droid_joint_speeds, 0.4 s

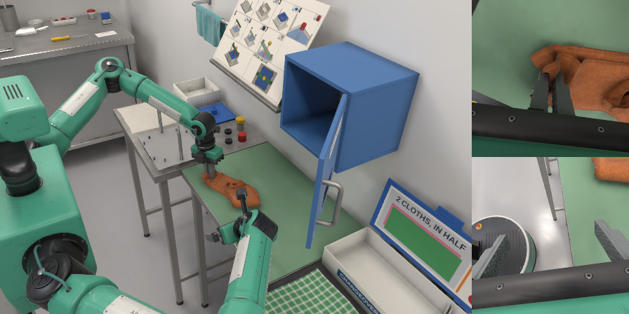R joints 112 63 -114 117 -43 48 -57, 505 -171 937, -1 75 -67, 100 1 0, 110. L joints 114 34 -121 99 -72 65 -97, 611 156 865, 5 -9 -99, 45 -89 11, 6. Torso joints 499. Base. Camera 136 -873 1760, 40 71 -58, 87 -49 0

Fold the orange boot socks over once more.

[0.00, 0.00, -0.01, 0.01, -0.01, -0.02, 0.02, 0.00, 0.02, -0.03, 0.01, -0.03, 0.03, 0.07, -0.02, 0.96, 0.001, 0.000, 0.000, 0.000]
